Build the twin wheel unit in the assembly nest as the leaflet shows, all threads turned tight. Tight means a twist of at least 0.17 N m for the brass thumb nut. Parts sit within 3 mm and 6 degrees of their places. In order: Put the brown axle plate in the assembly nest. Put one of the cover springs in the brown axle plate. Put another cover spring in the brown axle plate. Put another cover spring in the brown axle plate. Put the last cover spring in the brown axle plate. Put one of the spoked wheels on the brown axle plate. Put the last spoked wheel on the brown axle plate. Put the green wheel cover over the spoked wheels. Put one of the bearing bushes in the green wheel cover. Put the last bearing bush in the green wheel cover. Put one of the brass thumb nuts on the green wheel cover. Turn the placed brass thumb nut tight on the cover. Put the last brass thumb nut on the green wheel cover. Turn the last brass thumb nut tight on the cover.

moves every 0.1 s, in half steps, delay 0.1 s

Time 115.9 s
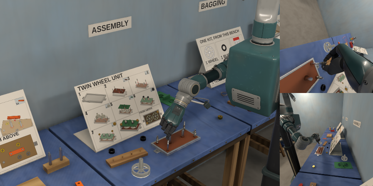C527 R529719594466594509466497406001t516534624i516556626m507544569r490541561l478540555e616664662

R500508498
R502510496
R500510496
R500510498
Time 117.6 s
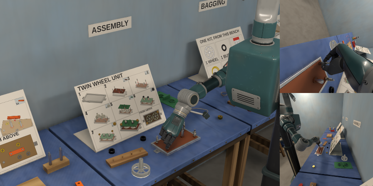C527 R529732594466594509466497406001t515533624i517556626m507544569r490541561l478540555e616669659

R500498498t500499500i500502500
Rt500498500i500502500
Rt500497500i499503500
Rt500495500i499507500m500500502r500500502l500500501
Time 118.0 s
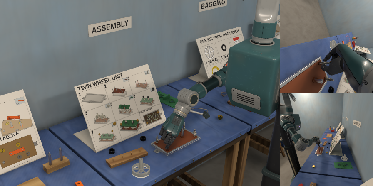C527 R529731594466594509466497406005t515531625i516558626m507544569r490541561l478540555e616669659

Rt500497500m500499503l500500502
Rt500499500i499505500m500499503r500500503
Rm500500502l500500502
R500496496m500500502r500500502
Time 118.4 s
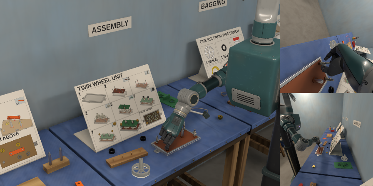C527 R529731594466594509466497406010t515528625i515564626m507543572r490541563l478540557e616668659

R500490496r500500502
R500478498m500500502l500499501
R500464498r500499501e497480512
R497456512500502500500t500496500i500503500
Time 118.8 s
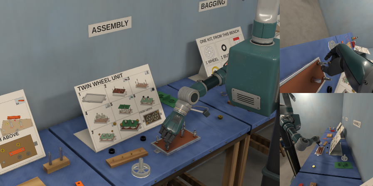C527 R529728594466594510466497406010t515529625i515565626m507543574r490541565l478540558e616668660

R489454535l501499501
R488462569498510498500t500497500i500503500
R490472602494524498500
R496482618492532495500
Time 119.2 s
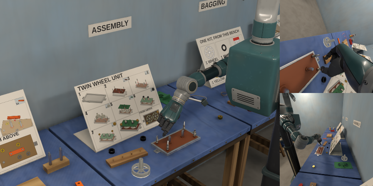C527 R527719605467594510460496408015t515525625i515568626m507543574r490540566l479539559e618661664

R504488621492534495500
R512490619492536495500
R518492622492540495500
R520488624493542493500
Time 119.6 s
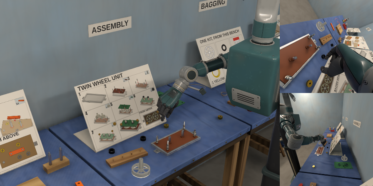C527 R529716636474596512435492425015t515525625i515568626m507543574r491540566l479539559e633653668

R522484624493544493500
R520476622493544493500e536468507
R517470618493544493500e525466508
R507460617493546493500
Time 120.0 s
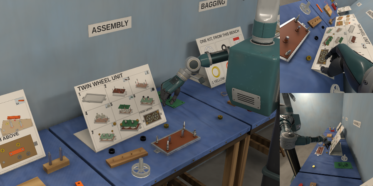C527 R533713660482598512416492447015t515525625i515568626m507543574r491540566l479539559e639648669

R497452616491548493500
R485444615491548493500
R471442606493546493500
R452448600493546493500
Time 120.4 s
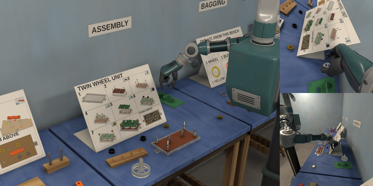C527 R532702685491599509402493480015t515525625i515568626m507543574r491540566l479539559e639643671

R432462595493544493500e413488507
R423496582494540496500e396496502
R427540560496532496500e395516489
R445576538498520496500
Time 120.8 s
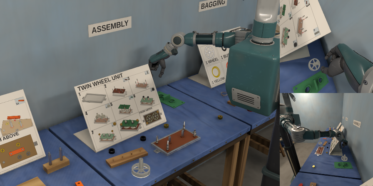C527 R518698705498600504401497511015t515525625i515568626m507543574r491540566l479539559e622640672

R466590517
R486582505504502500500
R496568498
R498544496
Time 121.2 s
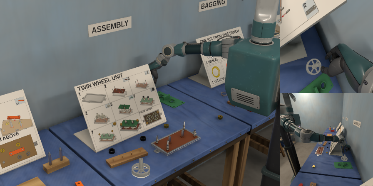C527 R511716709499600503402499518015t515525625i515568626m507543574r491540566l479539559e607648668

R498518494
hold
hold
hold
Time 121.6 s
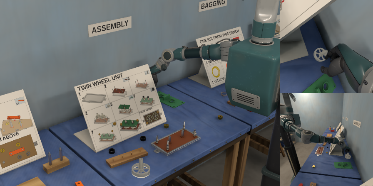C527 R511720709499600504402498518015t515525625i515568626m507543574r491540566l479539559e605651666

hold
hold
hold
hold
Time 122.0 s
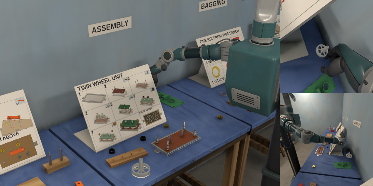C527 R511720709499600504402498518015t515525625i515568626m507543574r491540566l479539559e605651666

R506488496504492502500
R514480497512482503500
R524482502520470504500
R528490502526460506500
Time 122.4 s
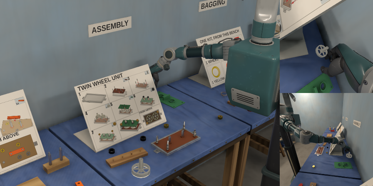C527 R513717710496599512400496505015t515525625i515568626m507543574r491540566l479539559e610651668

R530498502528456506500
R532500503530454506500
R532502503530452506500
R532506505530452506500e528512496
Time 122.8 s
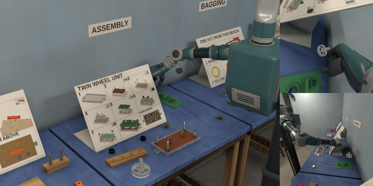C527 R519717712486595528404493474015t515525625i515568626m507543574r491540566l479539559e617653668

R532510503530454506500
R530514502528454506500
R522518502522464506500
R514520501516476503500
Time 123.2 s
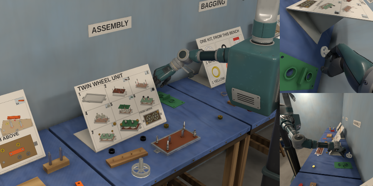C527 R525719714470587540418497443015t515525625i515568626m507543574r491540566l479539559e624656667

R506512498510488501500
hold
hold
R500498496500500500500
hold
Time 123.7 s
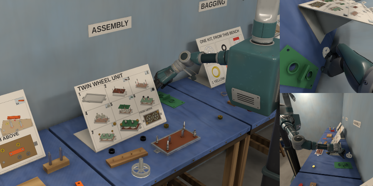C527 R526722714466584542422500437015t515525625i515568626m507543574r491540566l479539559e624658666

hold
R500488498e494490500
R500470498e494472500
R500454498e496460500
R500452494e496458500
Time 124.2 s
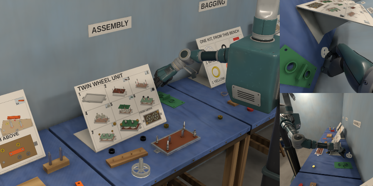C527 R526717715465584542422500437015t515525625i515568626m507543574r491540566l479539559e624655666

R502454496e496458500
R502464496e492464497
R500482498e492480497
hold
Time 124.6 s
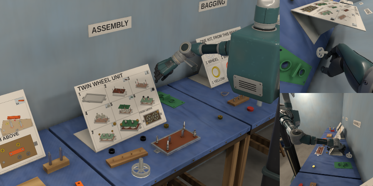C527 R526709714466584542422500437015t515525625i515568626m507543574r491540566l479539559e624646666

hold
R500496496
hold
hold
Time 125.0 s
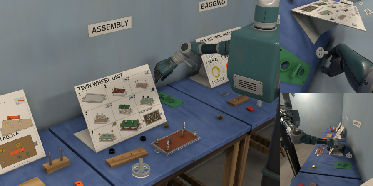C527 R526709714466584542422500437015t515525625i515568626m507543574r491540566l479539559e624646666

B505498508
B514492525
B524487543
B530484553
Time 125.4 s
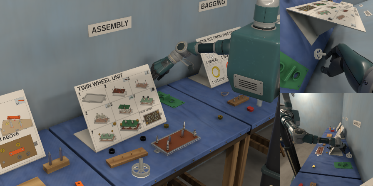C527 R513709713463584540427500432015t515525625i515568626m507543574r491540566l479539559e613646672

B531484551
B524487541
B513493523
hold
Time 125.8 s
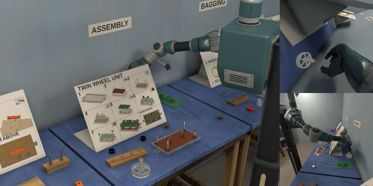C527 R488710712459584535435500424015t515525625i515568626m507543574r491540566l479539559e596646681

hold
hold
hold
hold
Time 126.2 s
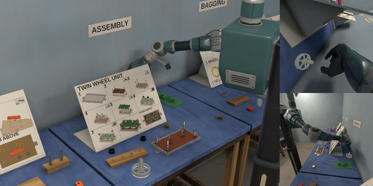C527 R490709711458584535435500424015t515525625i515568626m507543574r491540566l479539559e596645682

hold
hold
hold
hold
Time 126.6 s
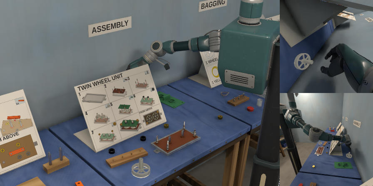C527 R489709711458584535436500424015t515525625i515568626m507543574r491540566l479539559e595645682

hold
R500504498
R500512500500500502500
R500530502
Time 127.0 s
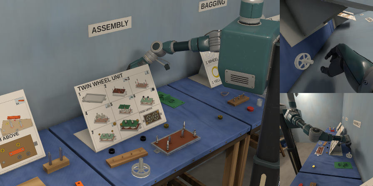C527 R489710711458584535436500424015t515525625i515568626m507543574r491540566l479539559e594646682

R500544502500500502500
R500542498
R500530496502500502500
R500514496
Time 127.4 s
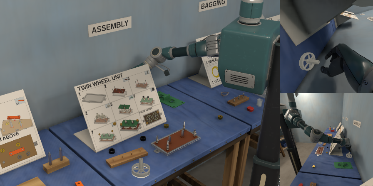C527 R489719712457583535436499424015t515525625i515568626m507543574r491540566l479539559e591650679

hold
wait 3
R502496498
hold
hold
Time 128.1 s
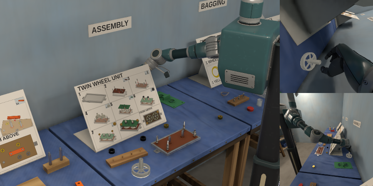C527 R489720712457583535435499424015t515525625i515568626m507543574r491540566l479539559e590651678

R502498496
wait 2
R502514496
R502530496
R500532496
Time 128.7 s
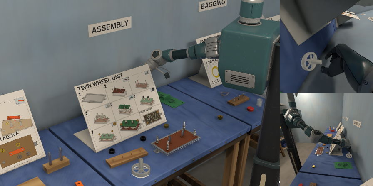C527 R489722712457583535435499424015t515525625i515568626m507543574r491540566l479539559e590652677

R500520496
R500512496
R502508496t500504500i500497500
R502504496t500506500i500494500
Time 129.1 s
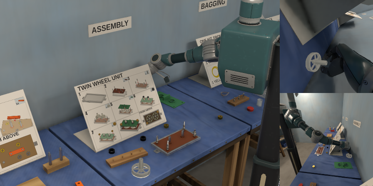C527 R489727712457583535435499424015t515525625i515568626m507543574r491540566l479539559e587654674

Rt500506500
R500498496t500505500i500494500
Rt500505500i501494500
Rt500505500i501494500
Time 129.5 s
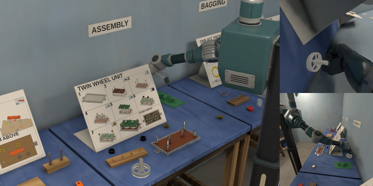C527 R489728712457583535435499424006t515532625i515562626m507543574r491540566l479539559e586655674

Rt500503499i501496499
Rt501507497i501493497m500500498r500500499l500501499
Rt501511496i501489496m500500497r500500497l500500497
Rt501512496m500500497l501500497
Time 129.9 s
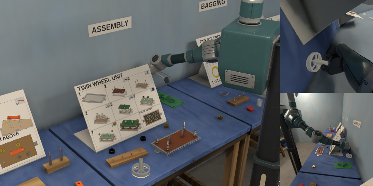C527 R489728712457583535435499424004t515532624i516560626m507543573r491540565l479539559e586655674

Ri502489496m500500497r500500497l501500497
Rm500500497r500500497l501501498
Rm500500497l500500498
Rm500500497r499500497l500500498
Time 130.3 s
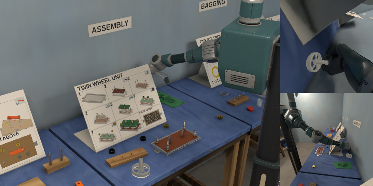C527 R489728712457583535435499424003t515533624i516560625m507543570r491540561l479540555e586655674

hold
Rm500500497r500501497l500501498
R502494496
R502488496m500500497r500501498l500501498
R502480498
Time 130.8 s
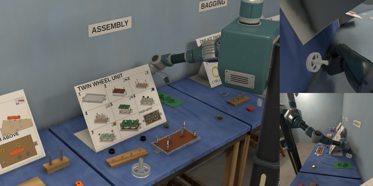C527 R489727712457583535435499424003t515533624i516560625m507544566r491541558l479540553e586655674

R502470498
R502448496m500501498r500501499l500501499
R500426494e530464531
R503404492e535452537
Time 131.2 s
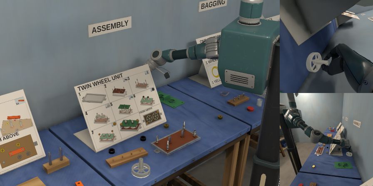C527 R489719712457583535435499424004t515533624i516560625m507544563r490541557l478541551e590652677

R505394488t501511497r499502499e535448535
R507384485
R508378479
R512376471
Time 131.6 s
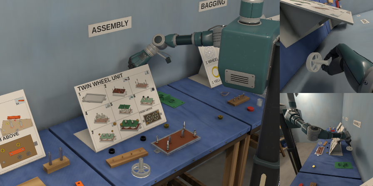C527 R490692709457583536436499424004t515533624i516560625m507545563r490543556l478542551e601638687

R515378465
R520384455e533448519
R524392446498498500500
R532404428498494500500
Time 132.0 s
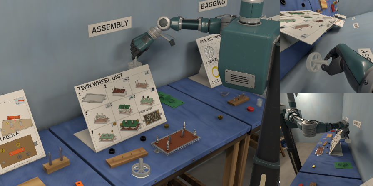C527 R494670702456583535436499423004t515533624i516560625m507545563r490543556l478542551e608630690

R539418413498492500500
R546448401500492500500
R548478398500492500500
R551512396500490498500
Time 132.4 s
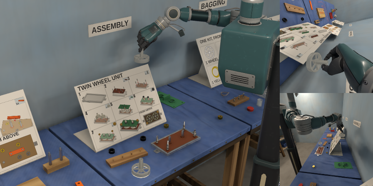C527 R503656683454583533440499420004t515533624i516560625m507545563r490543556l478542551e617622691

R550540400498488498500
R552564404498488500500e539502493
R552576408500488500500e535506493
R551582416500488500500e529510492
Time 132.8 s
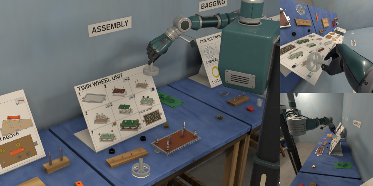C527 R514665663452583529447499415004t515533624i516560625m507545563r490543556l478542551e626622691

R550584422498490500500
R552586424500490500500
R556588426500488500500
R558586428500488500500
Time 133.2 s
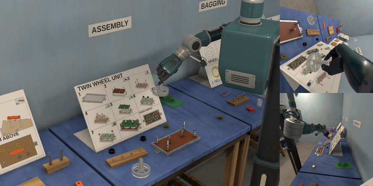C527 R525684647450583526453499412004t515533624i516560625m507545563r490543556l478542551e631626689

R560580429500488500500t502511497
R564572427500488500500
R568566427500490500500
R564558433500490500500
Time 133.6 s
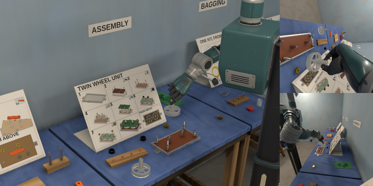C527 R538701632448583521461499408004t516533624i516560625m507545563r490543556l478542551e635632686

R555550444500492500500
R537540461500494500500
R520530478
R509518491
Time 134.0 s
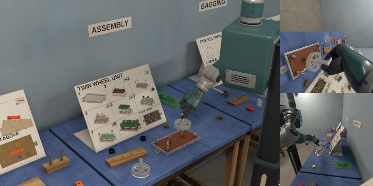C527 R549711622447583519466499406004t516533624i516560625m507545563r490543556l478542551e639638683

hold
R500500498
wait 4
R498500498
hold
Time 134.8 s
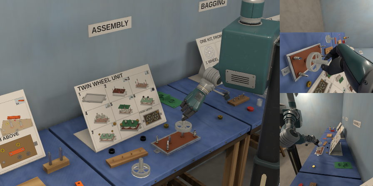C527 R549713622447583518466499406004t516533624i516560625m507545563r490543556l478542551e640639682

hold
hold
R502502498
R502504498502500500500
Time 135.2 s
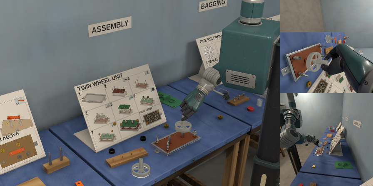C527 R549713622447583518466499406004t516533624i516560625m507545563r490543556l478542551e639639682

R500508496
R500512496
R500516498
R502518498
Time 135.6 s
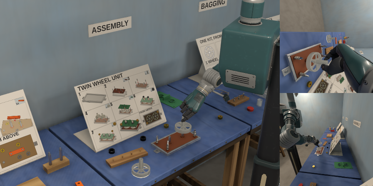C527 R549715622447583519466500406004t516533624i516560625m507545563r490543556l478542551e639641681

R502518496
R500518496
R500520498
R500524498
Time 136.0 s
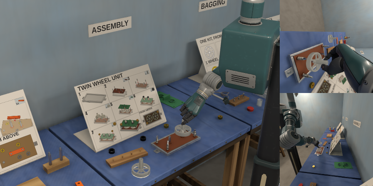C527 R549719622447583519466500406004t516533624i516560625m507545563r490543556l478542551e639643680

R500522496
R500518496
R502510498
R502504498
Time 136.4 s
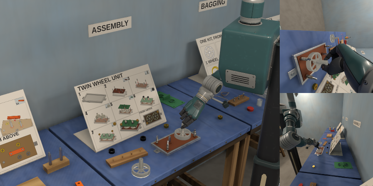C527 R549724622447583519466500406004t517533624i516560625m507545563r490543556l478542551e638645679

hold
hold
Rt500506499i500495499
R500498498t500501500i500499500
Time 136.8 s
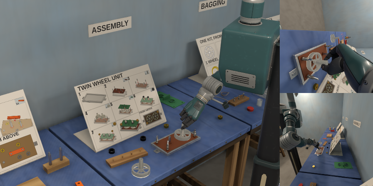C527 R549724622447583519466500406004t516533624i516560625m507545563r490543556l478542551e639646679

Rt500499500i500501500
Rt500498500i500501500
Rt500498500i500502500
Rt500497500i500503500
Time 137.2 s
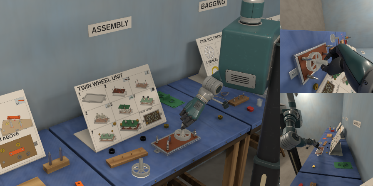C527 R549724622447583519466500406007t516531625i516562626m507545563r490543556l478542551e639645679

Rt500495500i500506500m500500503r500498504l500499503
Rt499495500m500499504r500499504
Ri499504500m499500506r500498507l501498506
Rm499500506
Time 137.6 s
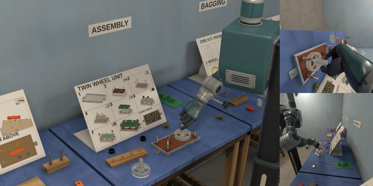C527 R549724622447583519466500406014t516526625i516567626m507544566r490542559l478541554e639645679

Rm500500503r500500504l500500503
Rm500500502r500500502l500500502
R500494498m500500502r500500502l500500502
R500486498l501499502
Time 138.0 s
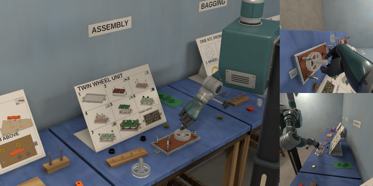C527 R549724622447583519466500406016t515525625i515569626m506544570r490541564l478540558e639645679

R497476492m500500502
R489466483m500500502r500499501
R473462464500498498500m500500502
R451466438498496494500m500500502
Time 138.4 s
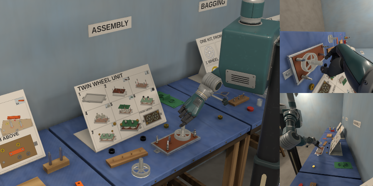C527 R546717618447583519466500406016t515525625i515569626m506543573r490540566l479539559e636646680

R432474418497494492500
R425482408497492490500
R422488403497492490500
R420492399497492490500
